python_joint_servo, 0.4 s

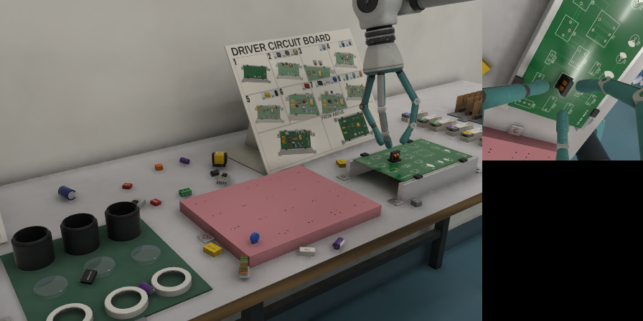R joints 73 95 -83 82 -83 93 11, 309 -608 81, -24 12 -96, -87 41 27, 37, tips 0 -25 199, 22 12 200, -22 12 200. Torso joints 344. Base. Camera 81 426 457, 46 -80 -38, -87 -50 0
arm.servo_j([1.269, 1.664, -1.443, 1.430, -1.451, 1.625, 0.194])
arm.gripper.move(0.037)
arm.move_thumb(0.000, -0.025, 0.199)
arm.move_index(0.022, 0.012, 0.200)
arm.move_middle(-0.022, 0.012, 0.200)
torso.move(0.344)
base.move(0.000, 0.000, 0.000)

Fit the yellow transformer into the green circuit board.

arm.servo_j([1.283, 1.567, -1.393, 1.547, -1.522, 1.597, 0.126])
arm.gripper.move(0.049)
arm.move_thumb(0.000, -0.031, 0.199)
arm.move_index(0.027, 0.015, 0.200)
arm.move_middle(-0.027, 0.015, 0.200)
